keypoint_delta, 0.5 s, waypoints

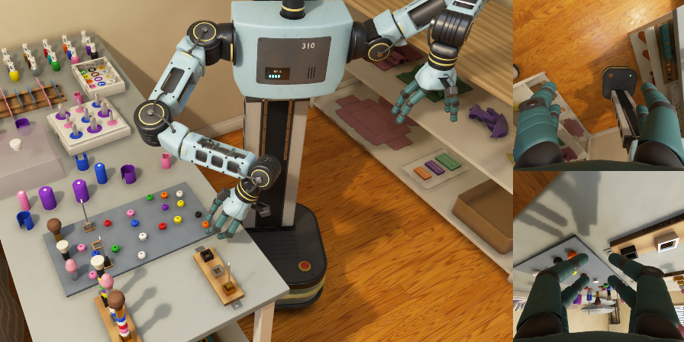R -69 1010 881, -54 84 -5, 4 -3 -100, 27, tips 19 -21 131, 19 22 131, -19 21 131, -19 -21 131. L 427 715 995, 0 100 0, -99 0 -10, 112, tips 19 66 131, 19 -66 131, -19 -66 131, -19 66 131. Base. Camera 1076, 2 68 74, 100 -4 0

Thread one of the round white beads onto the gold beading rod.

R372510615556504569503507594i500500500m500500500r500500500 L500500500499500500499500500 B500500500
